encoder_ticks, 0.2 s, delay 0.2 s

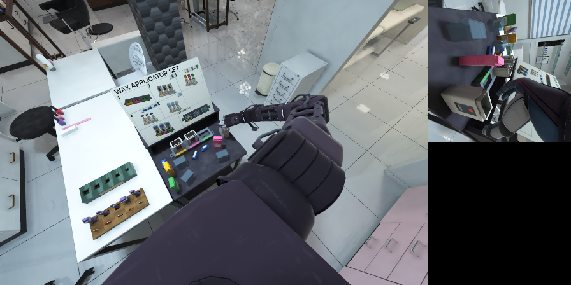R joints 8 69 -52 67 0 31 1, 408 -441 125, 64 -21 -74, 31 95 0, 59, tips 13 4 104, 20 75 105, 5 76 105, -8 34 55, -18 33 50. Torso joints 815. Base. Head -44 61. Camera 97 -49 783, 35 -33 -87, -69 -72 0
2139,2830,1454,2806,2048,2397,2057,59,13,4,104,20,75,105,5,76,105,-8,34,55,-18,33,50,815,0,0,2048,1548,2741

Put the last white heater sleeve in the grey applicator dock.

2145,2808,1450,2780,2041,2405,2052,52,13,10,104,20,70,105,5,71,105,-8,34,55,-18,33,50,814,0,0,2048,1549,2741
